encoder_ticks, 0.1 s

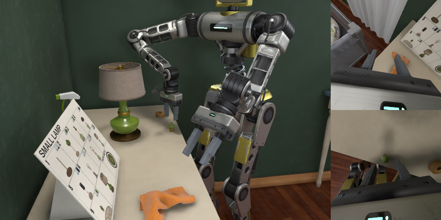R joints 74 47 -125 130 48 -65 -86, 239 -177 80, 0 -1 -100, 5 -100 1, 54. L joints 32 1 26 90 5 -81 155, 593 365 225, 68 1 -73, 2 -100 0, 50. Torso joints 459. Base. Camera 1020 807 570, -57 -75 -34, -79 61 -2
2896,2587,624,3533,2599,1308,1065,54,2418,2064,2339,3076,2107,1121,3811,50,459,0,0,2048

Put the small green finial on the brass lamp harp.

2878,2584,623,3514,2584,1324,1069,54,2418,2064,2339,3076,2107,1121,3811,50,458,0,0,2048
